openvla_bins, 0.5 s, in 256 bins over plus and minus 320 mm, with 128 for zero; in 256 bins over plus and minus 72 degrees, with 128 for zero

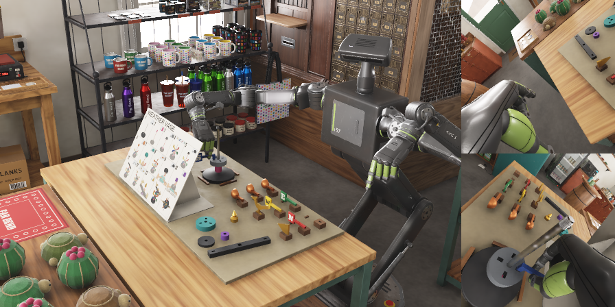R -89 7 2083, 0 93 37, 38 34 -86, 0, tips 15 37 124, 17 55 125, 7 45 63, -10 43 56, -22 42 51. L 446 81 1557, 0 90 43, 83 -24 50, 72, tips 15 12 123, 15 -106 124, 6 -43 74, -10 -40 66, -22 -39 60. Base. Camera 1008, 0 -91 -42

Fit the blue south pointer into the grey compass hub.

128 130 129 128 128 128 1 128 128 128 128 128 128 128 128 128 128 128 128 128 128 128 128 128 128 128 128 128 190 128 128 128 128 128 128 128 128 128 128 128 128 128 128 128 128 128 128
